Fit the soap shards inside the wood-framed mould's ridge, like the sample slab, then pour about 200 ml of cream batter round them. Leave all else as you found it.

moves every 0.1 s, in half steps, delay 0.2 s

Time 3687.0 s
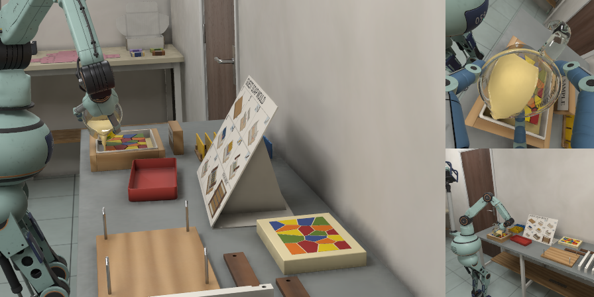C515 R409611759487556582598494520103t500440647i551530647m448530646e385509751

hold
R500498500
hold
hold
hold
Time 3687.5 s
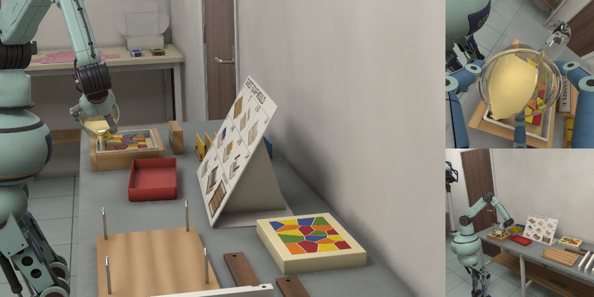C515 R408611758487556582598494519103t500440647i551530647m448530646e385509750

hold
hold
hold
hold
hold
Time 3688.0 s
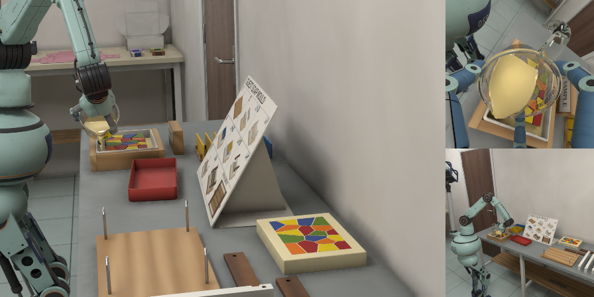C515 R408611758487555582598494519103t500440647i551530647m448530646e385509750

hold
hold
hold
R499500502504500499500
R498502506506500500500
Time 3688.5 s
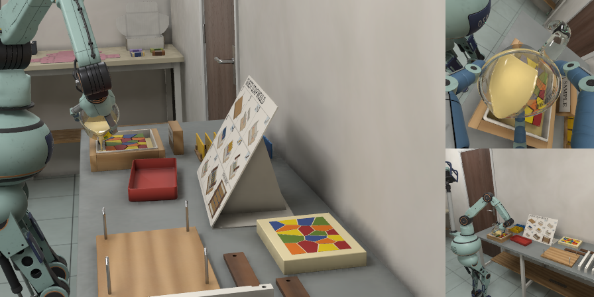C515 R408611758487555582598494519103t500440647i551530647m448530646e385509750

R496502511510500502500
R495502519512498502500
R494502534510500502500
R492500546508500501500
R491498554
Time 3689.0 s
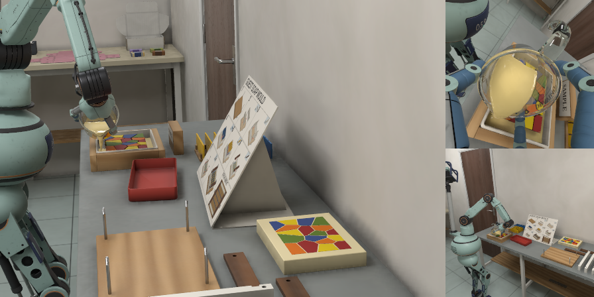C515 R407612761486551585598494520103t500440647i551530647m448530646e386511749

R489500560506500502500
R490500564
R490498564504500499500
R489498566506500500500
R488498562
